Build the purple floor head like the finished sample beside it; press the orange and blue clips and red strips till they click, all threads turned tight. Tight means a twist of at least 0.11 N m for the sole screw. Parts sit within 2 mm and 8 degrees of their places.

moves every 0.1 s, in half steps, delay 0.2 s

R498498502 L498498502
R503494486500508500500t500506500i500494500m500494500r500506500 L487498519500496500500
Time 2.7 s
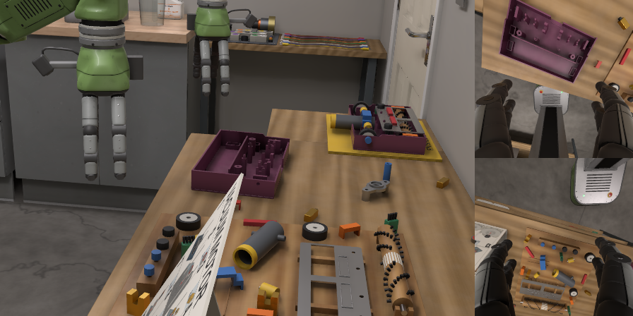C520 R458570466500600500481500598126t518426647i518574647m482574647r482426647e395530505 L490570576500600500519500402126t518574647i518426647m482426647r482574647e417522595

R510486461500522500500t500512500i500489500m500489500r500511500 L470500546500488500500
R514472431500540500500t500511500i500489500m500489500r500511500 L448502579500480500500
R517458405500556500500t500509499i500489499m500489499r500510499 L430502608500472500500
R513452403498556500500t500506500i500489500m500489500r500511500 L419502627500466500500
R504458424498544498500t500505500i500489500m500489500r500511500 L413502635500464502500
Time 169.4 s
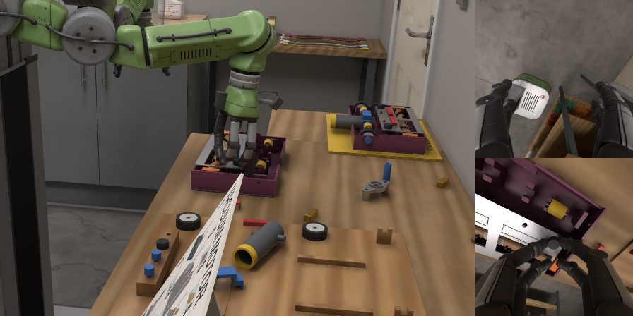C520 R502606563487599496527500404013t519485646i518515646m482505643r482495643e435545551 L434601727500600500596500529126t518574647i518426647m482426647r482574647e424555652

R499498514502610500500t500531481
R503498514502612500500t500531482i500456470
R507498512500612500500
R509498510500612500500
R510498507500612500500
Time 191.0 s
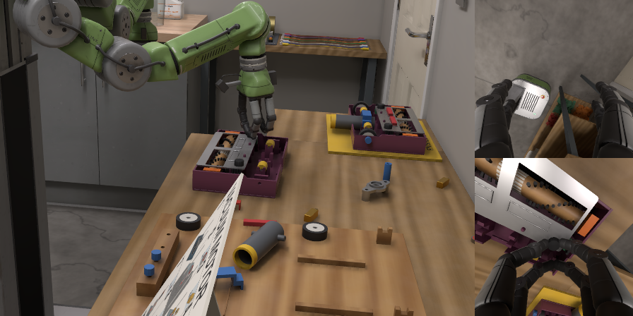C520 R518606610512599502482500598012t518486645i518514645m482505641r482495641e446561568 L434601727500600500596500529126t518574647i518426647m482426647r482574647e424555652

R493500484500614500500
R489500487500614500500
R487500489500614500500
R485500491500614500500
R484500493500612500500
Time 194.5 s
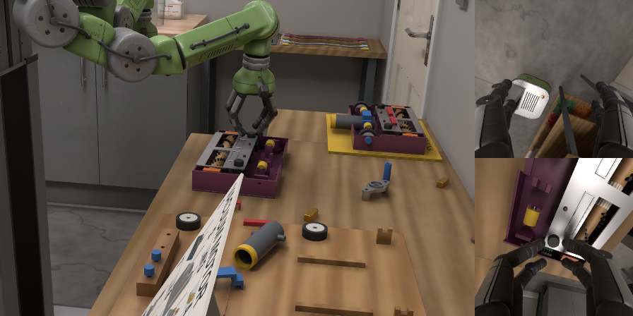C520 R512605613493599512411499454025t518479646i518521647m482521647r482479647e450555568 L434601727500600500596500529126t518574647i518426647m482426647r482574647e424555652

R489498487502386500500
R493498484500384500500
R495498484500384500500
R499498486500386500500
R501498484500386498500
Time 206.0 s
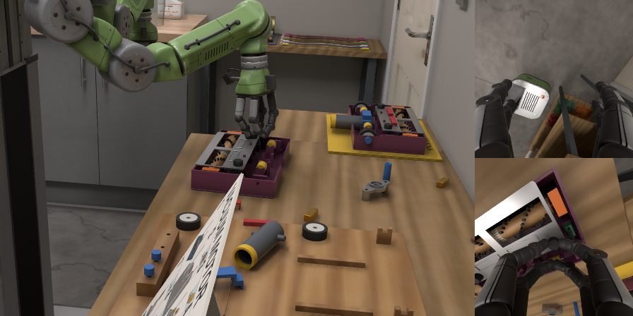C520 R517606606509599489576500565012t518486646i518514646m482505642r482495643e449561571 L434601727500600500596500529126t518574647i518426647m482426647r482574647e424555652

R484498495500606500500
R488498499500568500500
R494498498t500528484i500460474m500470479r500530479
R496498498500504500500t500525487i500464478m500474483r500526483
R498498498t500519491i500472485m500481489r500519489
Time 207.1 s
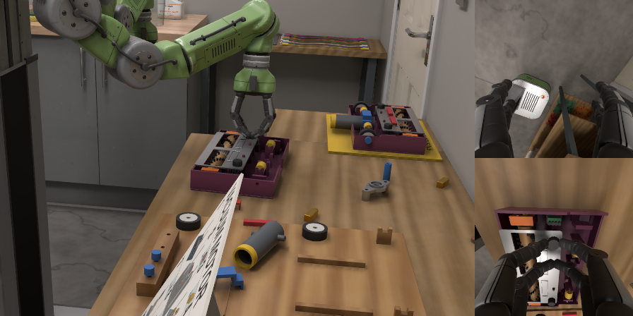C520 R514606605498599486599500487015t518484646i518516647m482506643r482494643e452561572 L434601727500600500596500529126t518574647i518426647m482426647r482574647e424555652

R506488500500424500500t500498500i500502499m500502499r500498499
R510496501500404500500i500502500m500507501r500493501
R510500505500394500500i500502501m500509503r500491503
R510500507500392500500t500499501m500509503r500492503
R508500508500392500500r500494502
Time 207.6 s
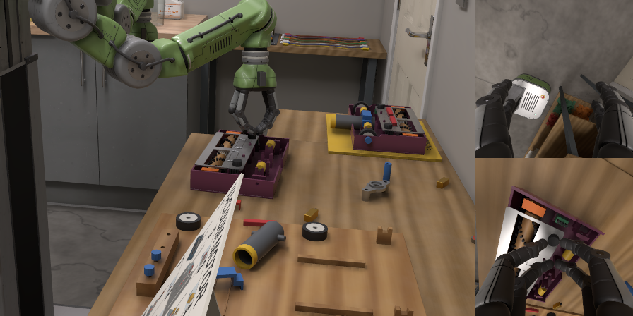C520 R517604606506599488588500547019t518482646i518517646m482510643r482489643e450560572 L434601727500600500596500529126t518574647i518426647m482426647r482574647e424555652

R505498510500392500500i500501500m500504501
R501498512502392500500m500502501r500498501
R501498512502392500500
R499498512500392498500
R495500510500392498500
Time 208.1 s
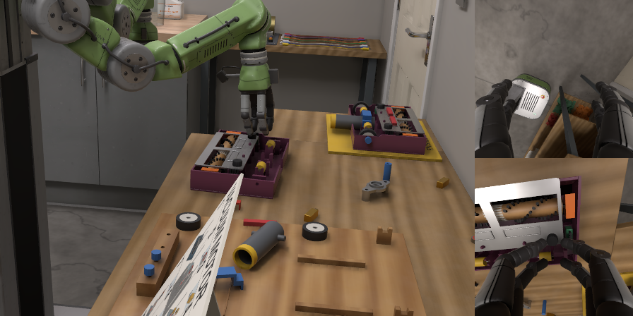C520 R519604609513599499506500600021t518481647i518519647m482518646r482482646e447561569 L434601727500600500596500529126t518574647i518426647m482426647r482574647e424555652

R491500511500392500500
R488498509500392500500
R486498507500392500500
R486498505500392500500
R486498503500392500500
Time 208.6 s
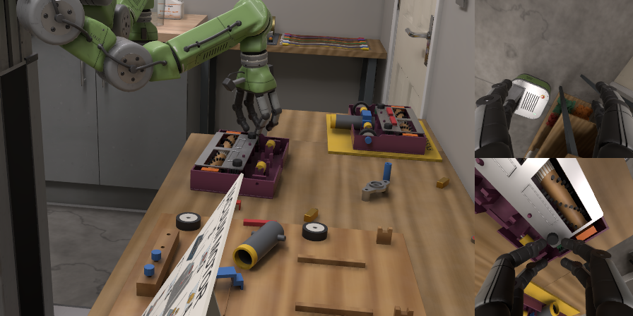C520 R517604613508599511419500558022t518481647i518519647m482519647r482481647e447560567 L434601727500600500596500529126t518574647i518426647m482426647r482574647e424555652

R484498501500392500500
R484498497500392500500
R484498495500392500500
R485498491500392500500
R487498489500398500500
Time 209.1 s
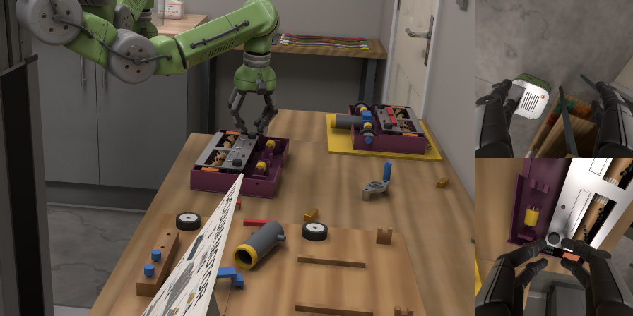C520 R513604613495599512407500463022t518481647i518519647m482519647r482481647e450555568 L434601727500600500596500529126t518574647i518426647m482426647r482574647e424555652

R492500492502436500500
R496500496502476500500
R498498498500496500500
hold
hold
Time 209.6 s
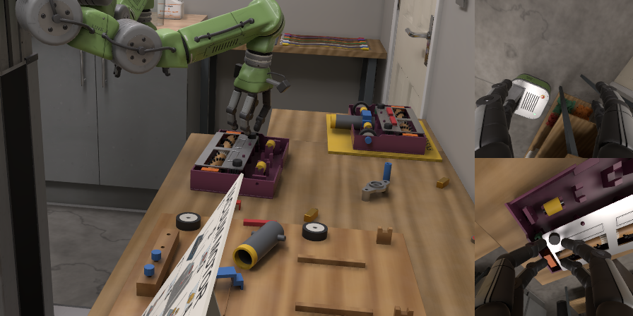C520 R511604612488599508444500417022t518481647i518519647m482519647r482481647e452552569 L434601727500600500596500529126t518574647i518426647m482426647r482574647e424555652

R498502496t500503500i500497500m500497500r500503500
Rt500505500i500495500m500495500r500505500
R500500496t500505500i500495500m500495500r500505500
Rt500505500i500495500m500495500r500505500
R498500498t500505500i500495500m500495500r500505500
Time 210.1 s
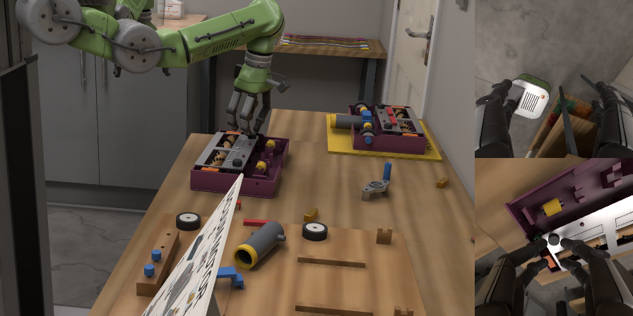C520 R511604611488599508444500417015t518485647i518516647m482516647r482484647e452552569 L434601727500600500596500529126t518574647i518426647m482426647r482574647e424555652

Rt500505500i500495500m500495500r500505500
Rt500505500i500499500m500495500r500506500
Rt500506500m500495500r500506500
R498504498t500505500i500500499m500495500r500505500
R498508498500504500500t500513493i500478490m500481490r500519490
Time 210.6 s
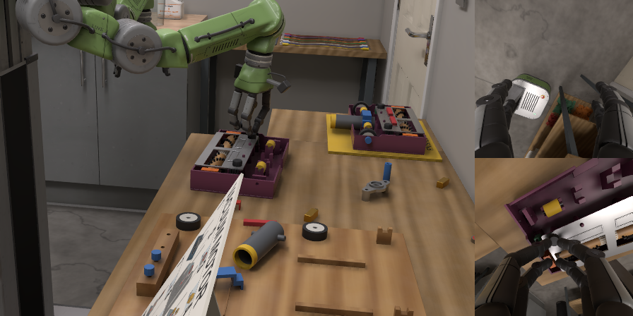C520 R511604611489599508444500417005t518491647i518513647m482509647r482492647e452552569 L434601727500600500596500529126t518574647i518426647m482426647r482574647e424555652

R498510498500524500500t500525483i500460475m500464474r500535474e496500498
R500510500500548502500t500534473i500449459m500455459r500545458
R504510504500578502500r500544460
R508510506500602502500m500457461
R510510503500614502500m500457462r500543461
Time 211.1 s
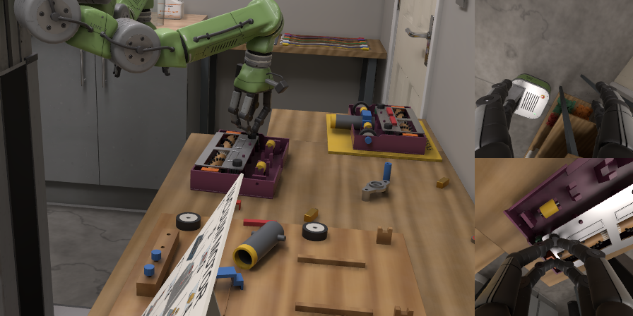C520 R512604612491599510425500434003t518493646i518512647m482505645r482496645e451553568 L434601727500600500596500529126t518574647i518426647m482426647r482574647e424554652

R512510501502616500500
R512510497502616500500
R512510495502616500500
R512510493502616500500
R510510491500614500500
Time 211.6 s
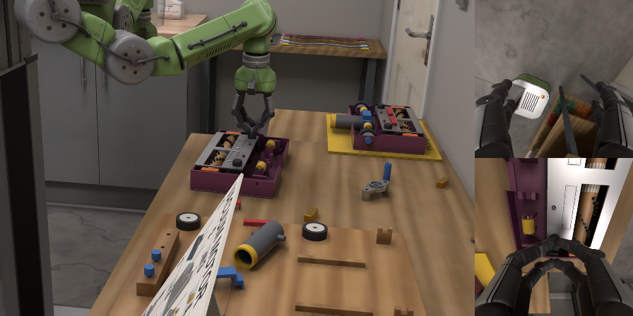C520 R516604612504599513405500531003t518493646i518513647m482505645r482496645e448559567 L434601727500600500596500529126t518574647i518426647m482426647r482574647e424554652

R507510490500614500500
R505510486500616500500
R503510486502616498500
R501510484500614498500
R499510484500606500500
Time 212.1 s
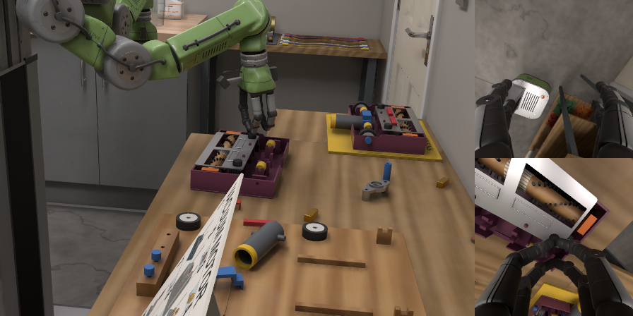C520 R518604609513599502481500598003t518493646i518512647m482505645r482496645e447561568 L434601727500600500596500529126t518574647i518426647m482426647r482574647e424554652

R497510486500596500500
R495510488500580498500
R495510490498566498500
R498510492498554500500
R498510492498542500500
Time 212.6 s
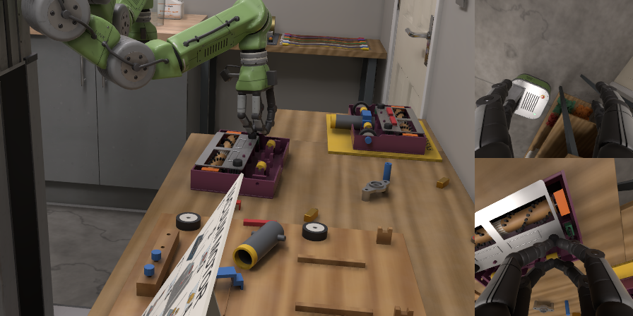C520 R518604606511599492561500579003t517492646i518512647m482505645r482496645e449560570 L434601727500600500596500529126t518574647i518426647m482426647r482574647e424554652

R498510492500524498500
R500510494500510498500
hold
hold
R500506496t502532477i500454465m500460467r500540466
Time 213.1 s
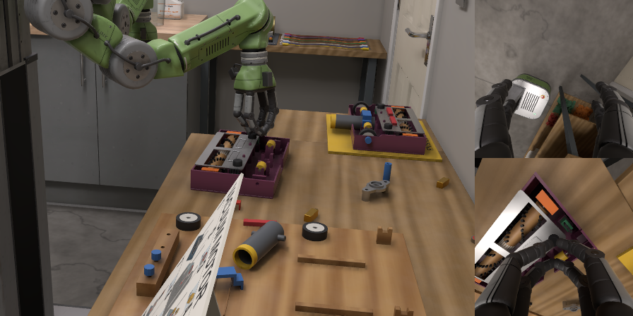C520 R517604606508599490579499562003t517492646i518512647m482505645r482496645e449560571 L434601727500600500596500529126t518574647i518426647m482426647r482574647e424554652

R500500496t502516489i500472483m500479485r500521485
R502494496t501496498i500498497m500505499r500495499
R500484496t501488500i500508500m500515501r500485501
R498472496t501484503i500514502m500514502r500485502
R498464498
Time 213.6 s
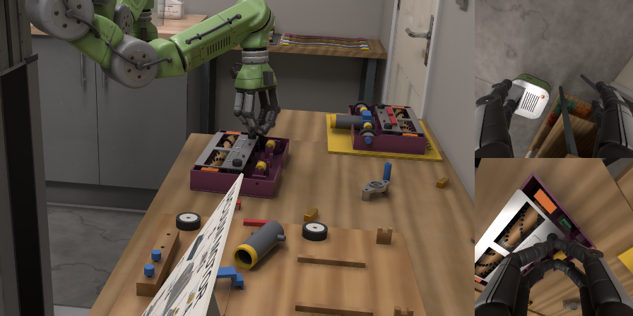C520 R517603605508599489579500561003t518490644i518509644m482509644r482492644e449560571 L434601727500600500596500529126t518574647i518426647m482426647r482574647e424554652

R498474498t500497501i500505501m500505501r500495501
hold
R498498500
hold
R498500492500498500500
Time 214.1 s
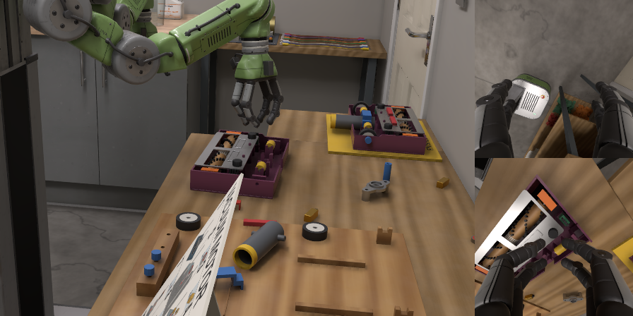C520 R517598605509599489579500561024t518480647i518520646m482520646r482480647e450558571 L434601727500600500596500529126t518574647i518426647m482426647r482574647e424554652

R496500462500490502500
R496500426500480504500
R496502390500472506500
R497504366502466508500
R496504358502462508500
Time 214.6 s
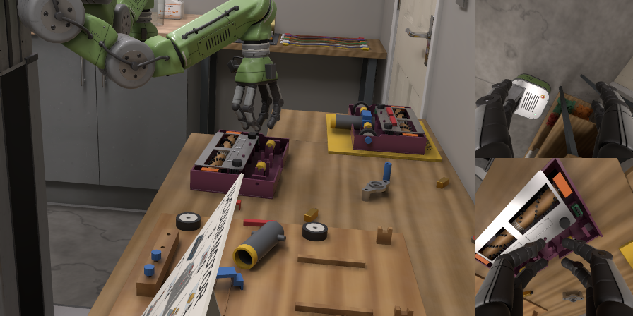C520 R517598591507599491570501571024t518480647i518520646m482520646r482480647e447560564 L434601727500600500596500529126t518574647i518426647m482426647r482574647e424554652

R496504358502462506500
R496504358500462506500
R496504356500460506500
R496504356502460506500
R496504356502462506500
